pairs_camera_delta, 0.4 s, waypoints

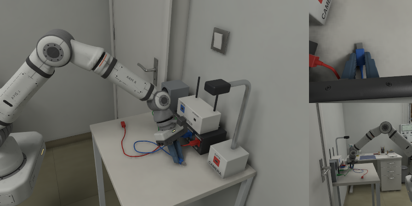R 88 203 858, 32 94 12, -70 32 -63, 16. Camera 605, 4 -87 -48

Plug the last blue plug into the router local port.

position x=-34 y=-61 z=-21 rotation rx=+0.6 ry=-16.5 rz=-9.2 grip=-15
